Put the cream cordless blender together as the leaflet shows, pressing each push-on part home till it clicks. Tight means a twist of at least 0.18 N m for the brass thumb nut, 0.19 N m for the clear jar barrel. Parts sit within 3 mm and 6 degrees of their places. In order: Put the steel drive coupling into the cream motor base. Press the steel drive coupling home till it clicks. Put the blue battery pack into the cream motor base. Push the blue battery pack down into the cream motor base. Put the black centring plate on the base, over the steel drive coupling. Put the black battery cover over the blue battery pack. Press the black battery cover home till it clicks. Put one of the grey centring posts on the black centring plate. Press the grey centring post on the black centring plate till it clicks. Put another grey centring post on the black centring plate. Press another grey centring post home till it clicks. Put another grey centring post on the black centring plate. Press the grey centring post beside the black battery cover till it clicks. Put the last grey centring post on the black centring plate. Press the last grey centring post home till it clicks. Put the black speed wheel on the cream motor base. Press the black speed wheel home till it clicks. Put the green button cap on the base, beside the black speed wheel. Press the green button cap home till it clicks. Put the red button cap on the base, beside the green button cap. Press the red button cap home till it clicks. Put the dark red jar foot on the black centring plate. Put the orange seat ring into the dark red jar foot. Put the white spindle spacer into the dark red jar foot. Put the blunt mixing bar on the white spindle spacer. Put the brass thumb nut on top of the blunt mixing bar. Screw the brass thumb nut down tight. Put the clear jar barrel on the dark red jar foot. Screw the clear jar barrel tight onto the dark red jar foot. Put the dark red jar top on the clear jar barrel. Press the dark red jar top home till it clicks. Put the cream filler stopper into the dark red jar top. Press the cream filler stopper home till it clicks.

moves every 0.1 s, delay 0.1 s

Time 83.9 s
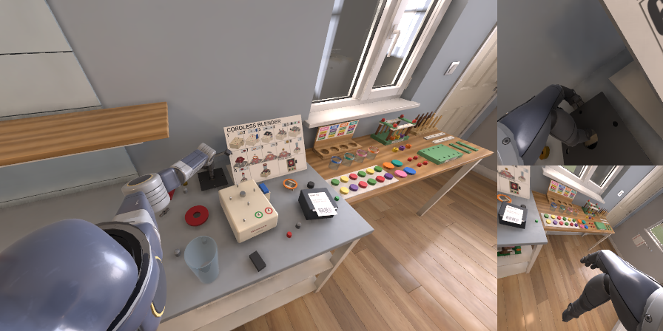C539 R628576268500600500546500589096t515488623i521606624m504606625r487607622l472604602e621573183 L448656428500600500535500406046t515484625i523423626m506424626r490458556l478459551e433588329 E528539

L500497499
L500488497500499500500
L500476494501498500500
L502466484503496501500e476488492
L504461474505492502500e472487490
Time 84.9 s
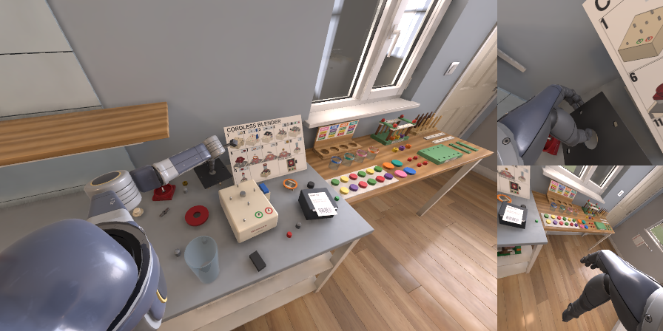C539 R628576268500600500546500589096t515488623i521606624m504606625r487607622l472604602e621573184 L453629410491599514557517420046t515484625i523424626m506424626r490458556l478459551e418580323 E528539

L521468470502493503500
L530472474499499500500
L537480478496503498500e514492511
L542490481493508496500e516494511
L543500482492511494500e516500509
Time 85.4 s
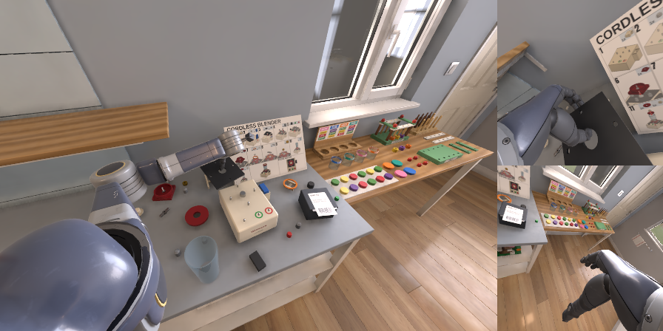C539 R628576268500600500546500589096t515488623i521606624m504606625r487607622l472604602e621573184 L468615397489598515560518422046t515484625i523424626m506424626r490458556l478459551e422576327 E528539

L539510478491511494500e512507505
L534516475492511495500e511511503
L525519478494509497500e508512501
L516521483496505498500e505512499
L508518491498502498500
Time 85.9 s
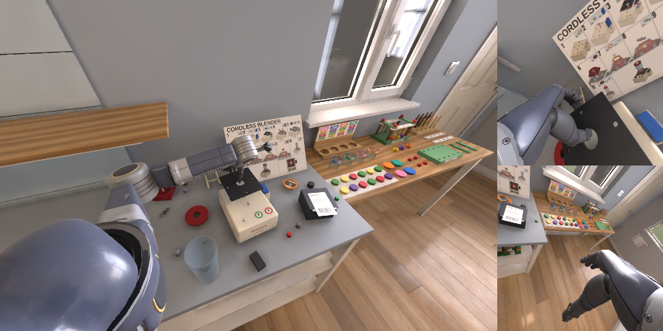C539 R628576268500600500546500589096t515488623i521606624m504606625r487607622l472604602e621573183 L488623385499600502546502411046t515484625i523424626m506424626r490458556l478459551e427579330 E528539

L503514497499501499500
L499508499
hold
hold
hold
hold
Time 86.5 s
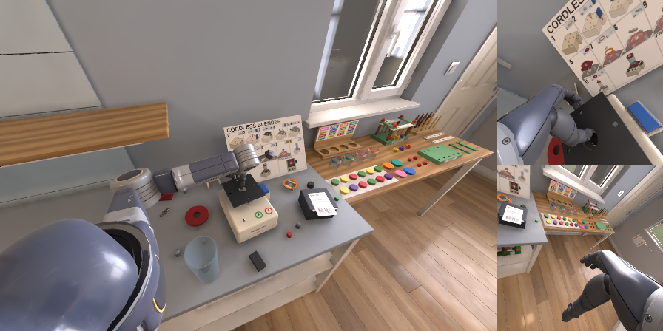C539 R628577268500600500546500589096t515488623i521606624m504606625r487607622l472604602e621573183 L489628383500600501544500410046t515484625i523424626m506424626r490458556l478459551e428583329 E528539

L500502500499500500500
L500506500498501501500
L499507499
L499507499
L499505499
L499503499
